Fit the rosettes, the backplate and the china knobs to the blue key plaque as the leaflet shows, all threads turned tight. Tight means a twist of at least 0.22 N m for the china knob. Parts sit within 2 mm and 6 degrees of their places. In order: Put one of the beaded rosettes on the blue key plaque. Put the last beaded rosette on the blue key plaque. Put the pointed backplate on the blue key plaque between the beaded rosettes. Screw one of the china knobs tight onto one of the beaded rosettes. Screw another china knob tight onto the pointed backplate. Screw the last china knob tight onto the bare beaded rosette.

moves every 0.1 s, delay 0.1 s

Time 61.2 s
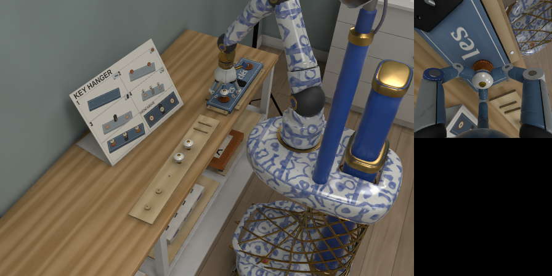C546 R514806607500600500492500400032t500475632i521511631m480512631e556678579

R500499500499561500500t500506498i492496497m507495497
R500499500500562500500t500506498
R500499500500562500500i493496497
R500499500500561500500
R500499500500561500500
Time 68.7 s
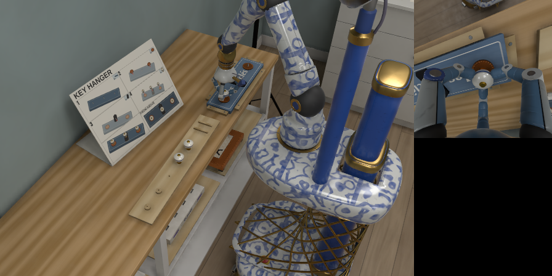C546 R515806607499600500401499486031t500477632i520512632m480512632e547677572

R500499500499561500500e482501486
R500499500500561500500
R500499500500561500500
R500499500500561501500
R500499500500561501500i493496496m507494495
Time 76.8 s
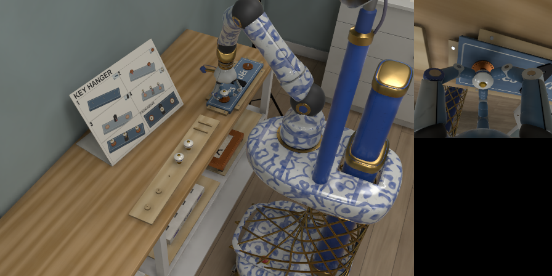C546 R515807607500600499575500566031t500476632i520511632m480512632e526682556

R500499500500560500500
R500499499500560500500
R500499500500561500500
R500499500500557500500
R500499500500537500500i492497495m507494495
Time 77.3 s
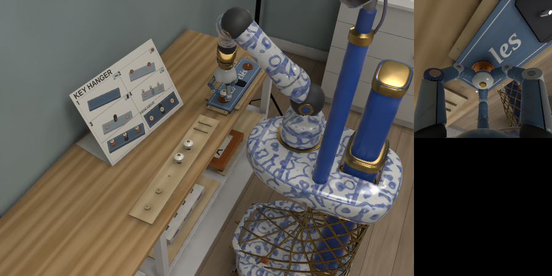C546 R515807607499600500593500463031t500476632i520511632m480512632e518687550

hold
hold
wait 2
R500498500500500500500
hold
R500497500
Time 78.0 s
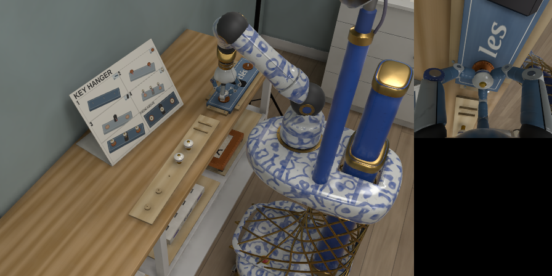C546 R515807607500600500576500435031t500476632i520512632m480512632e516689548

hold
hold
hold
R500499500500499500500t500502499i496498498m504497498
R500499500500496500500t500499500i499500500m501500500
R500499500500486500500i501500500m499500500
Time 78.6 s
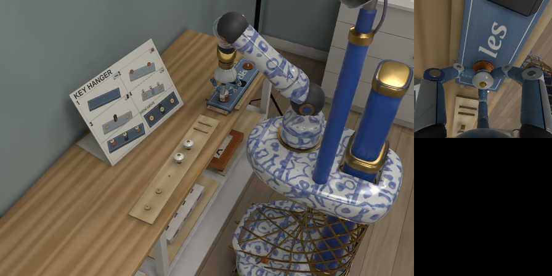C546 R515806607500600500577500436032t500476632i521512632m479512632e516689548

R500499500500473500500t500499500i501501500m499501500
R501499500500458499500t500498500i502500499m498501499
R501499500501446499500
R500500500501441500500t500498500e514490510
R500499500500440500500i501501500m499501500
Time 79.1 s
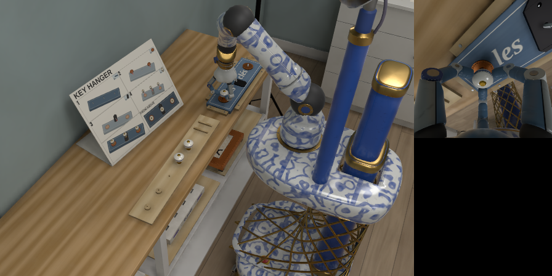C546 R515806607500600500600500499037t500473632i523513632m477513632e521685551

R500500500500439499500
R500500500500439499500
R500499500500440500500
R500499500500440500500
R500499500500440500500
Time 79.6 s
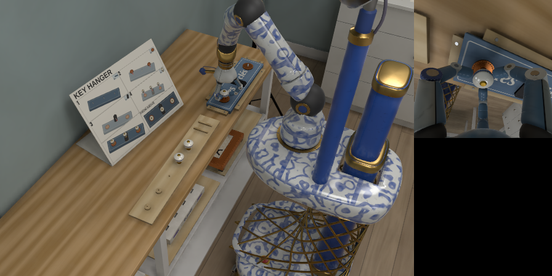C546 R515806607500600500546500589039t500472632i523514632m476514632e528681558

R500500500500440500500
R500500500500440500500
R500500500500439499500i501500501
R500500500500439499500
R500499500500440500500
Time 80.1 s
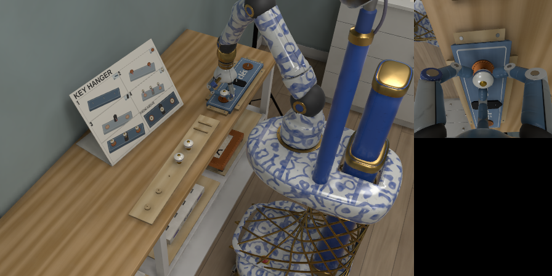C546 R515806607500600500441500581039t500472632i524514632m476514632e537678564

R500499500500440500500
R500500500500440500500
R500500500500440500500
R500500500500440500500
R500500500501440500500
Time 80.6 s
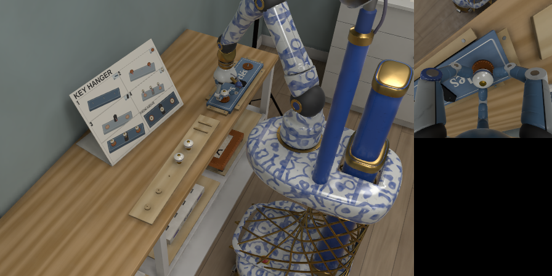C546 R515806607500600500401499484039t500472632i524514633m476514632e545677571

R500500500501440500500
R500500500500440499500
R500500500500439499500
R500500500500439500500
R501499500500444500500
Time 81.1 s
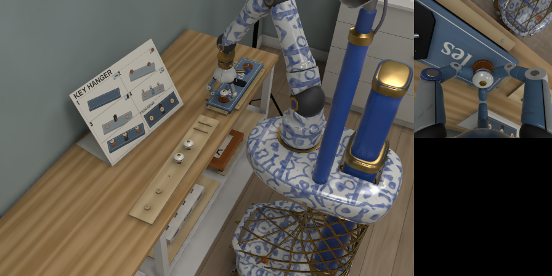C546 R514806607500600500470500405039t500472632i524514633m476514632e553678577

R500500500500465500500
R500500500500487500500
hold
hold
hold
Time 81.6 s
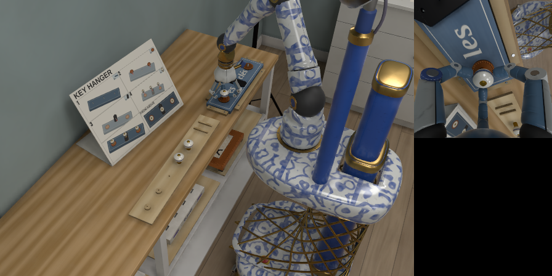C546 R514806608500600500512500401039t500472632i524514633m476514632e557679580

R500500500500500500500
Rt500505501i495498500m504498501
R500501500500502500500
R500501500500508500500t500505500i495497500m504498500
R500501500500518500500t500500499i498498499m502499499
R500501500500531500500t500504497i492496495m507495495e489497491
R500501500500544500500t500507495i488493492m512492492
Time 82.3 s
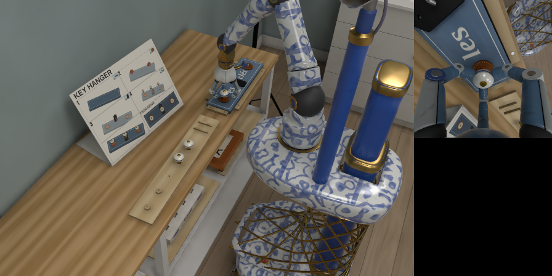C546 R514806608500600500499500400033t500476633i521512633m479513633e556679580

R500500500500553500500t500509495i486493492m513492492
R500499500500556501500
R500499500500556501500i487494493
R500499500500556500500
R500499500499556500500
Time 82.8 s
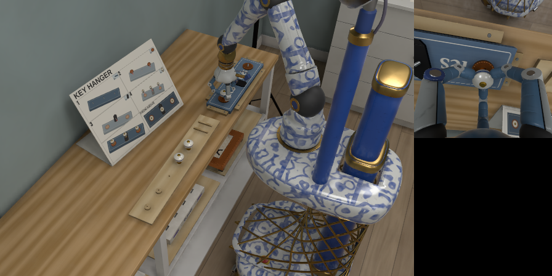C546 R515806607499600500420499440030t500477632i520511632m480512632e549678574

R500499500500556500500
R500499500500556500500
R500499500500556500500
R500499500500556501500
R500499500500556501500i487495492m511491492
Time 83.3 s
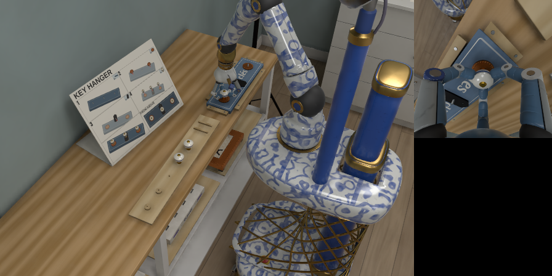C546 R515806607500600500407500537030t500477632i520511632m480512632e542678568

R500499500500556500500
R500499500499556500500
R500499500500556501500
R500499500500556501500t500506497i488497494m509492494
R500499500500557500500t500507496i486497493m510491493
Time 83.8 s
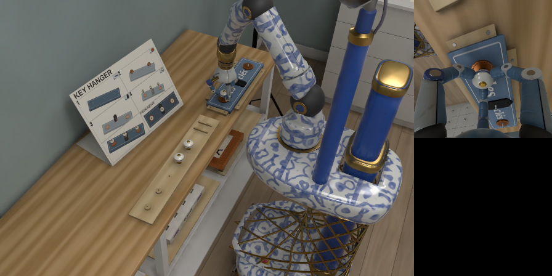C546 R515807607500600500482500598030t500477632i521510632m481512632e535679563

R500499500500557500500t500508496i485498492m509489493
R501499499500549500500m508486493
R501499499500534500500i485502493m506483492e489504490
R501499499500524500500
R500500500500497500500i486503494m504480492
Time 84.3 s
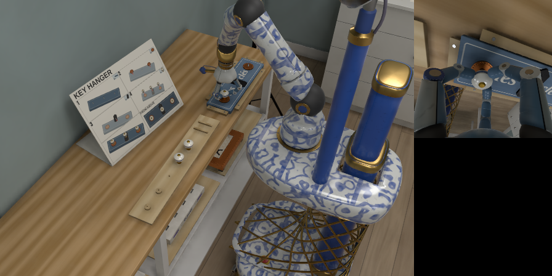C546 R515807608500600500564500577029t500476632i520506631m485518631e528681557

hold
Rt500509495i487504494m504479491
hold
hold
R501499497t500508496i493499497m506485493
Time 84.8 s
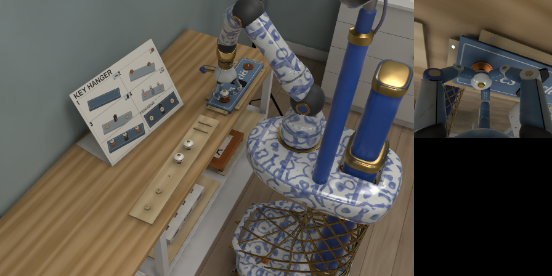C546 R515807608500600499562501579029t500476632i517510630m482516632e528681558

R501498496t500503499i497500499m503495498
Rt500499500i500499500m500500501
R501498497i500500499m499500500
R501498498t500498499i500501499m498499499
Rt500497500i500501499m497499499
Rt500496500i503503499m495500499
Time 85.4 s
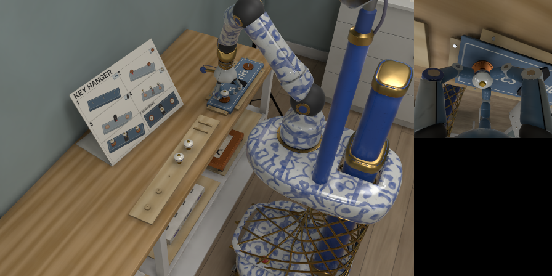C546 R515806607500600500562501578034t500474632i521511632m482518632e528681557

Ri504504499m494499500
Rt500501500i502503500m498497500
R500495500500495500500t500497501i505503502m495499502
R500488500500486500500t500496502m496500502
R499478498500475500500i504502502
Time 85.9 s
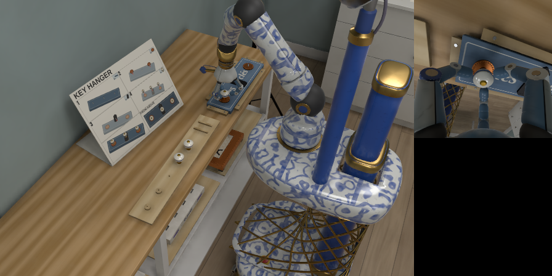C546 R515805607500600500560500580041t500471632i525515632m476516632e529680557

R498471494500464500500m498501501
R492472482500458500500
R483478467500457500500m499500500
R475487453500457499500
R472495444500457499500
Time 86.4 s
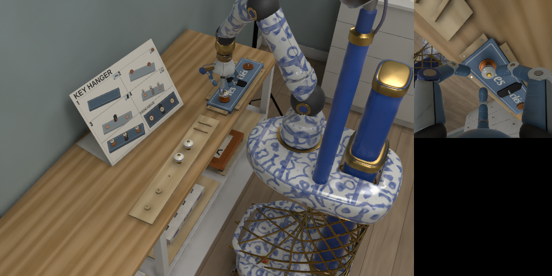C546 R511793600499600500502500600049t500467634i528516634m472517634e539671550

R470499441500457500500
R470500441500457500500
R470500440499457500500
R470500440499457500500
R469500440499457500500
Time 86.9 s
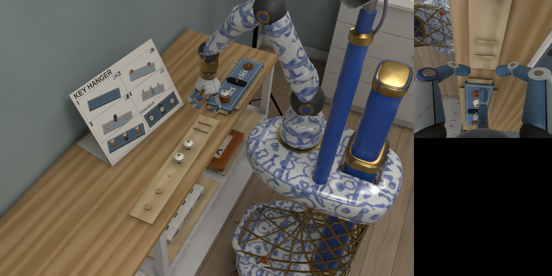C546 R497791569500600500430500571050t500467634i528516634m472517634e541668539

R469500440500457500500
R470500440500457500500
R471501440499457500500
R472503444499457500500
R475507451499457501500
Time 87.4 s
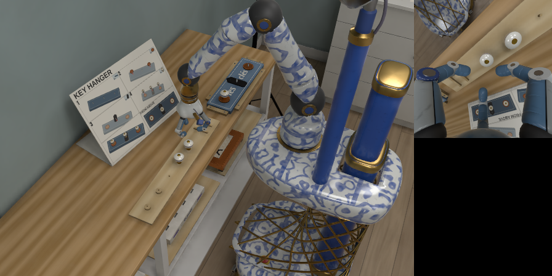C546 R481792538500600500400500500050t500467634i528516634m472517634e536669531

R482511465499462501500
R491514481500471501500
R497513493500482500500
R499509498
R500505501
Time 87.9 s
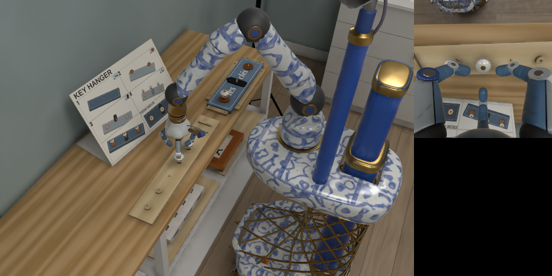C546 R474797522500600500417500444050t500467634i528517634m472517634e528675529

R500503501
hold
hold
hold
hold
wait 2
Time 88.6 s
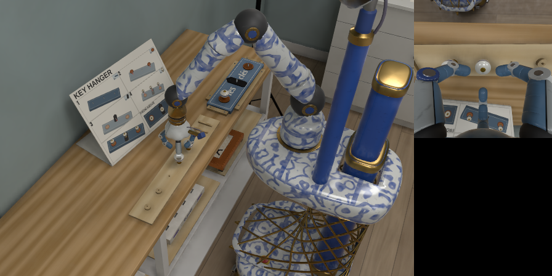C546 R473799522500600500418500443050t500467634i528517634m472517634e527675529

R500501501
hold
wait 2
R501505500
R500512500
R500518500
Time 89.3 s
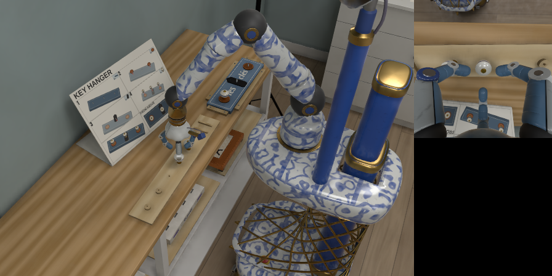C546 R474801522500600500418500443050t500467634i528517634m472517634e527676529

R500519500
R500516500
R500512500
R500508500
R500505500
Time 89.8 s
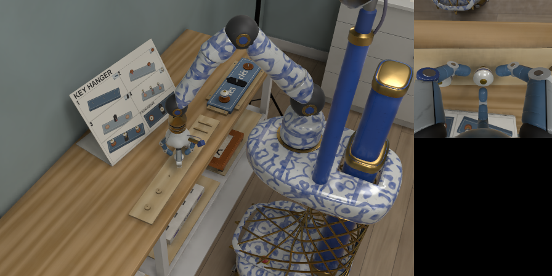C546 R473809522500600500418500443050t500467634i528517634m472517634e521680529

hold
R500501500
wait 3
Rt500505499i495497499m505497499
Rt500511499i490494499m509494499
Rt500501499i498499499m501499499
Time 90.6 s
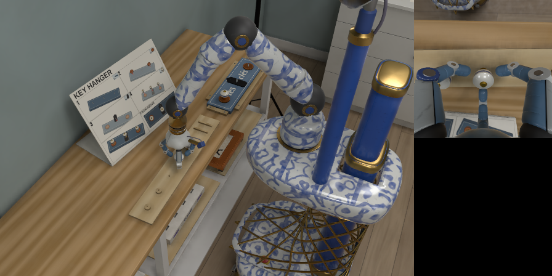C546 R473810522500600500418500443048t500468634i528516634m472516634e520681529

Rt500506498i493496497m507496497
Rt500504500i496498500m504498500
Rt500505499i496498499m504498499
Rt500505498i494497497m506497497
Rt500507496i491494494m509495494
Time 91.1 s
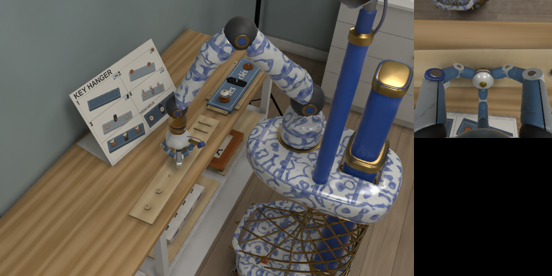C546 R473810522500600500418500443032t500476633i521512633m479512633e521681529

hold
Ri492495495
Rm507495496
hold
hold
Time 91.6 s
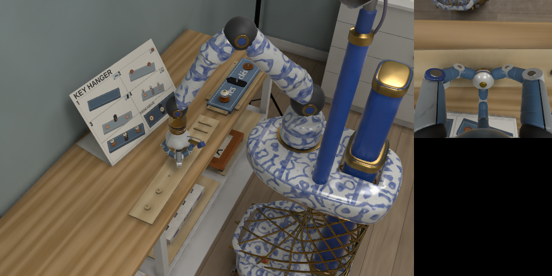C546 R473810522500600500418500443031t500477632i520512632m480512632e520681529

R500492500
R501483500500499501500
R502471502500496501500
R504463506500493500500
R508463517500489499500
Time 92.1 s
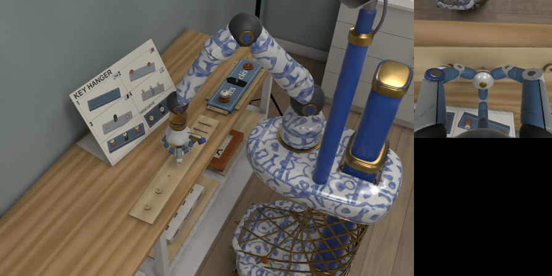C546 R474803523499600500419499441031t500477632i520512632m480512632e525677530

R514470528500486499500
R521482542500484500500
R527492553501484500500
R530497558501484499500
R530499559501484499500
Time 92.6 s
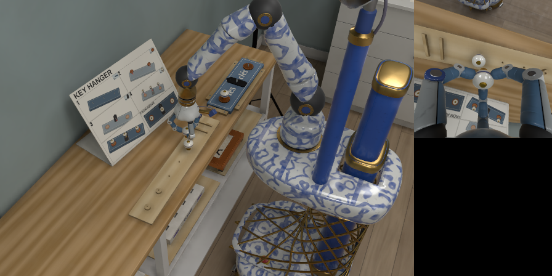C546 R482791540499600500436499423031t500477632i520512632m480512632e539669539

R530500560501484499500
R530500560501484500500
R530500559500484500500e514499520
R530500559501484499500
R530500559501483499500
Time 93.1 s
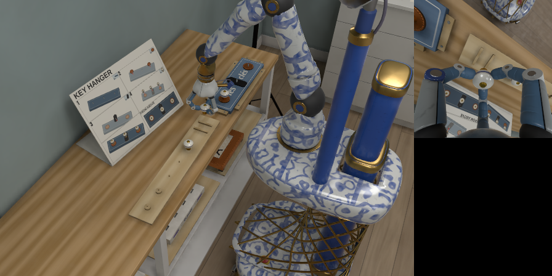C546 R497791571499600499461499408031t500477632i520512632m480512632e548667551

R531500559501483499500
R531500559501484500500m508496496
R530500558501484500500
R530500559501484500500
R530500559501484499500
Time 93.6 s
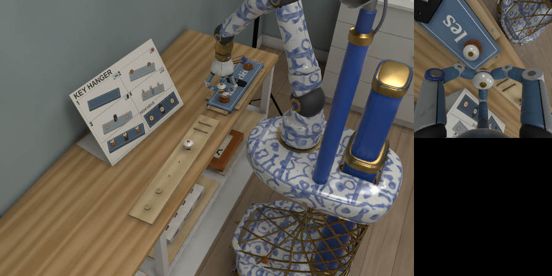C546 R512791601499600499490499400031t500477632i520512632m480512632e555669564

R530501558501484499500
R529504556501484500500
R524511546501483500500
R517518532501484500500
R508520516502487500500e508515520
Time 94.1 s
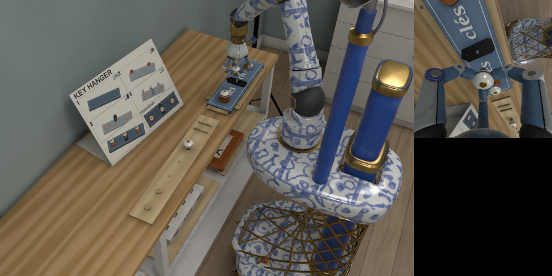C546 R527793631499600499520499402031t500477632i520512632m480512632e562677580

R502518506501491500500e509512515
R500513500501495500500e506508509
R499508500e504504505
hold
R500501500
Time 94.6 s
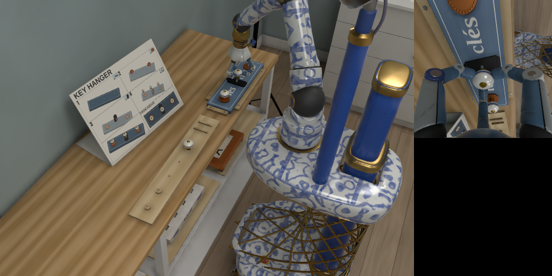C546 R529801635500600500534500406031t500477632i520512632m480512632e566683588

R500501499
hold
hold
hold
R499500500
R498500501
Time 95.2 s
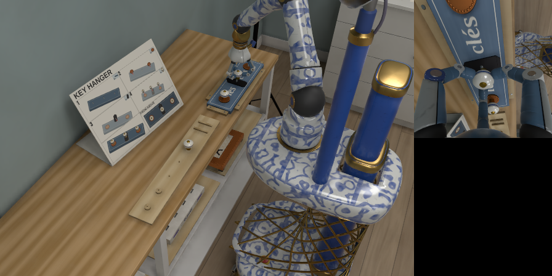C546 R529802635500600500534500406031t500477632i520512632m480512632e566683588

R498501501
R499503501
R500504500
R500504500
R500504500
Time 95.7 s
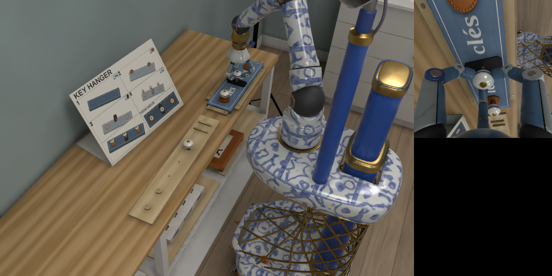C546 R528803635500600500534500406031t500477632i520512632m480512632e565684589

R500504500
R500505500
R500505500
R500503500
R500501499
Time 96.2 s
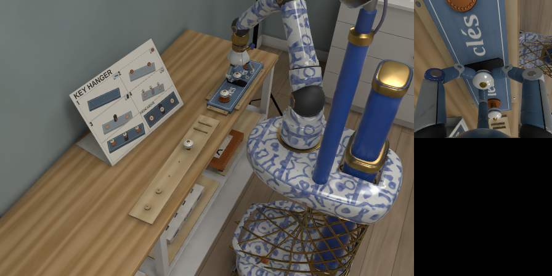C546 R528806635500600500534500406031t500477632i520512632m480512632e565686590

hold
hold
R500500499500507500500
R500500499500521500500
R500501499500535500500
R500500499500547500500i491497495m507497497
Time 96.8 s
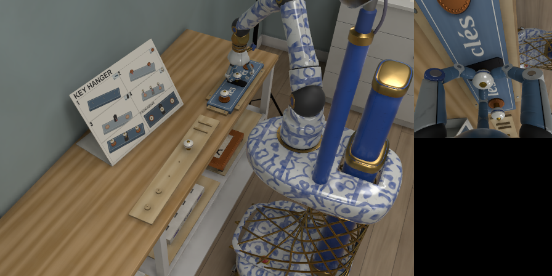C546 R528806635499600500521500402031t500477632i521512632m480512631e564685589

R500500499499554500500
R500500499499557500500
R500500499500557500500
R500500499500557500500
R500500499500557501500
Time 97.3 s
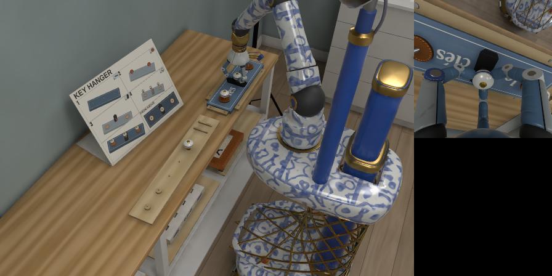C546 R528806635500600500433500425031t500477632i520512632m480512632e556684586

R500501499499557501500
R500501499499557500500
R499501499499557500500
R499500499500556500500
R499500499500556500500
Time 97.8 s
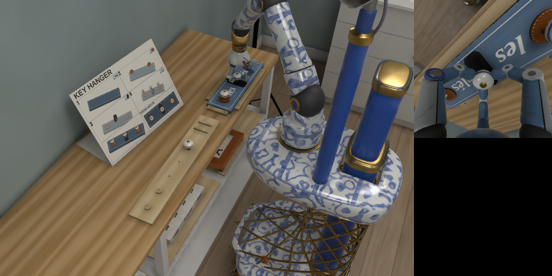C546 R529806635499600500402500519031t500477632i520512632m480513632e548685582

R499501500500556501500
R499501500500556501500
R500500500499556501500
R499500500499556500500
R500501500500557500500
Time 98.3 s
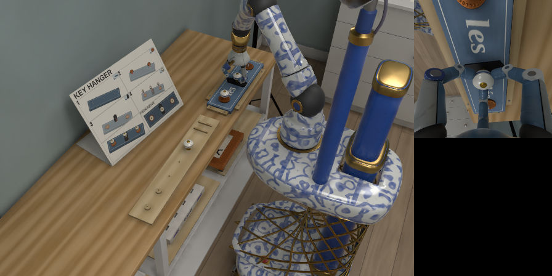C546 R529806635499600500465500594031t500477632i520512632m480513632e539686578

R500501500500557500500
R500500500500556501500
R500500500500556501500m507495496
R500500500500556501500
R500501500500556500500
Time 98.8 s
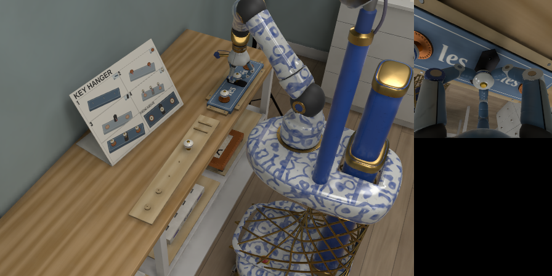C546 R529806635499600500562501578031t500477632i520513632m480513632e531689574

R500501500500556500500
R500501500500556500500
R500500500500557501500
R500501499500557501500
R501501499500556501500
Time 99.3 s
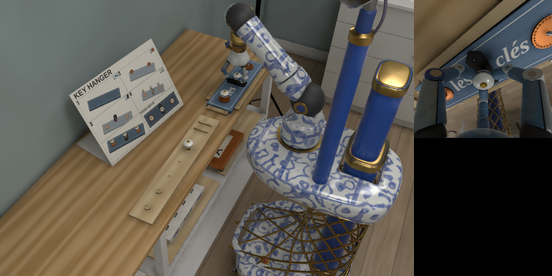C546 R528806635499600500599501487031t500477632i520513632m480512631e523695571

R500500499500556500500
R500500499499544500500
R500500499500522500500
R501500499500506500500
hold
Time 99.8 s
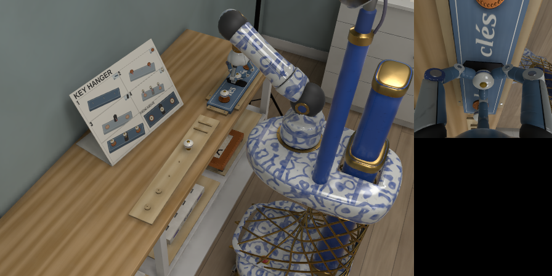C546 R529806635499600500559500419031t500477632i521512631m480512631e517699568

hold
R500500499500498500500t500503499i495498498m503498499
R500501500500495500500t500500501i499500500m501500500
R500500500500485500500t500499500i501500500m499500500
R500500500500473499500t500498500i502501500m499501500
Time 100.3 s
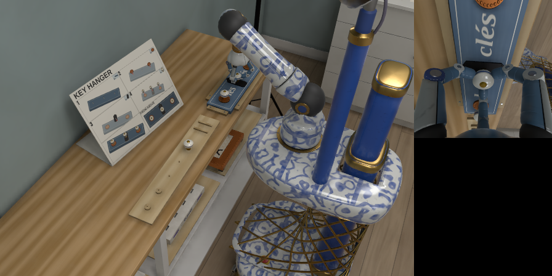C546 R529806635499600500561501421032t500477632i521513632m480512632e517699568

R500501500500457499500t500498500m498501500
R500500500500446499500i502500500
R500499500501440500500t500499500
R500499500501439500500t500498500e515488506
R501499500500439500500
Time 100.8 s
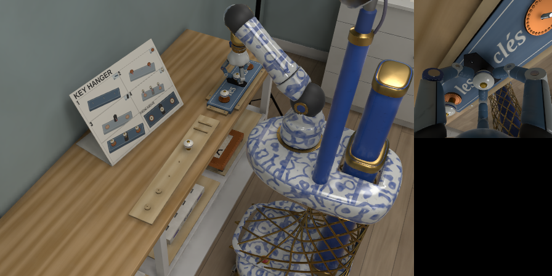C546 R528806635500600500599500487037t500474633i523513632m477513632e523694571

R500500500500440499500m499501501
R500499500500440499500
R500499500500439499500i500501501
R500499500500439500500m499500500
R500500500500439500500
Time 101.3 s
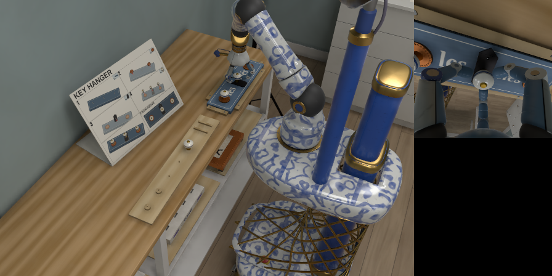C546 R528806635500600500556500583039t500472633i524514632m477514633e532689575

R500500500500439500500
R500500500500440499500
R500499500500440499500
R500499500500439500500
R500499500500439500500
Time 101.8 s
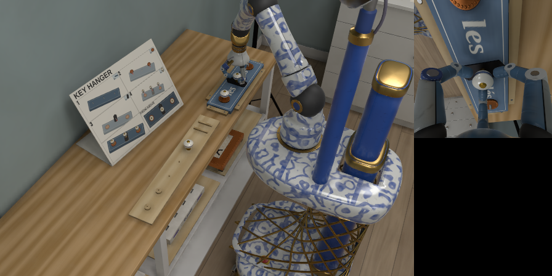C546 R528806635500600500451500587040t500472633i524514633m476514632e542686579

R500500500500440500500
R500500500500440499500
R500500500500440499500
R500499500500439500500e515499506
R500499500500439500500
